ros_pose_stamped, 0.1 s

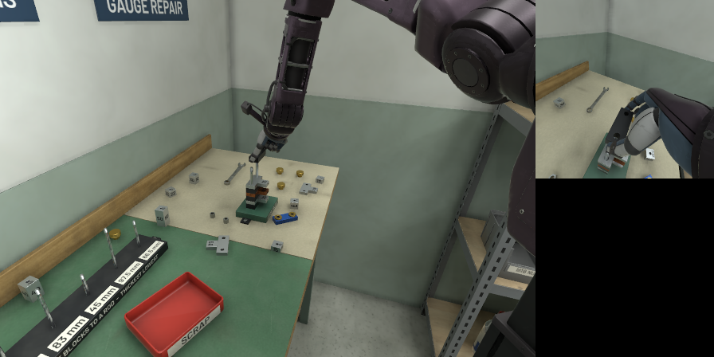R 232 -625 1022, 40 -24 -88, -52 -86 0, 38, tips 13 6 104, 13 75 106, 5 37 54, -8 35 49, -18 34 43. Base. Camera 380 105 1344, -21 -86 -47, -97 22 2
pose: {position: {x: 0.2320, y: -0.6251, z: 1.0222}, orientation: {x: 0.934, y: -0.261, z: 0.235, w: 0.065}}
gripper: {position: 0.0378}
thumb: {thumb_x: 0.0127, thumb_y: 0.0055, thumb_z: 0.1044}
index: {index_x: 0.0129, index_y: 0.0750, index_z: 0.1061}
middle: {middle_x: 0.0051, middle_y: 0.0368, middle_z: 0.0539}
ring: {ring_x: -0.0083, ring_y: 0.0349, ring_z: 0.0485}
little: {little_x: -0.0179, little_y: 0.0341, little_z: 0.0434}
base: {forward: 0.0000, left: 0.0000, turn_left: 0.000}

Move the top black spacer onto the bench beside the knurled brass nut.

pose: {position: {x: 0.1982, y: -0.6444, z: 1.0152}, orientation: {x: 0.934, y: -0.261, z: 0.235, w: 0.065}}
gripper: {position: 0.0231}
thumb: {thumb_x: 0.0134, thumb_y: 0.0203, thumb_z: 0.1043}
index: {index_x: 0.0129, index_y: 0.0626, index_z: 0.1062}
middle: {middle_x: 0.0051, middle_y: 0.0373, middle_z: 0.0530}
ring: {ring_x: -0.0083, ring_y: 0.0353, ring_z: 0.0476}
little: {little_x: -0.0176, little_y: 0.0341, little_z: 0.0432}
base: {forward: 0.0001, left: 0.0000, turn_left: 0.000}
